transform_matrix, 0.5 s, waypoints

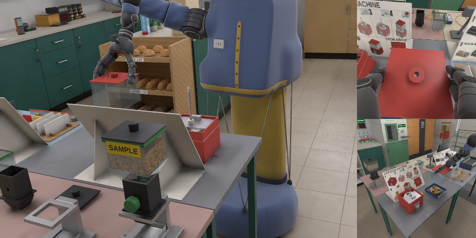R 708 -206 259, 61 12 -78, 20 -98 0, 137, tips 0 -81 178, 15 79 179, -15 78 179. Base. Camera 1725 966 654, -71 -60 -36, -61 78 -9
matrix: 0.768 0.198 0.609 0.708 0.155 -0.980 0.122 -0.206 0.621 0.001 -0.784 0.259; gripper: 0.137; thumb: 0.000 -0.081 0.178; index: 0.015 0.079 0.179; middle: -0.015 0.078 0.179
base: 0.000 0.000 0.000

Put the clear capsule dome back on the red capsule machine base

matrix: 0.769 0.201 0.607 0.698 0.158 -0.980 0.125 -0.038 0.619 0.000 -0.785 0.344; gripper: 0.122; thumb: 0.000 -0.049 0.182; index: 0.015 0.051 0.182; middle: -0.015 0.053 0.182
